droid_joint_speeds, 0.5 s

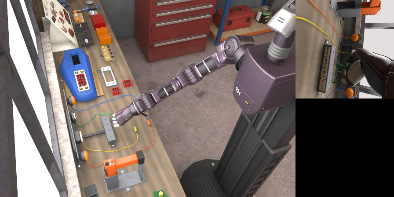R joints 14 30 -25 84 -3 -30 -15, 579 -264 924, 55 -51 -66, 75 65 12, 3, tips 15 28 90, 15 48 91, 6 38 53, -8 35 47, -18 35 43. Torso joints 828. Base. Camera 728 550 2039, -24 -61 -75, -94 33 3

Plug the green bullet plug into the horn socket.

[0.13, -0.19, 0.01, -0.41, -0.47, 0.37, -0.14, 1.00, 0.000, 0.000, 0.000, 0.000, 0.000, 0.000, 0.000, 0.000, 0.000, 0.000, 0.000, 0.000, 0.000, 0.000, 0.000, 0.000, 0.000, 0.000, 0.000]
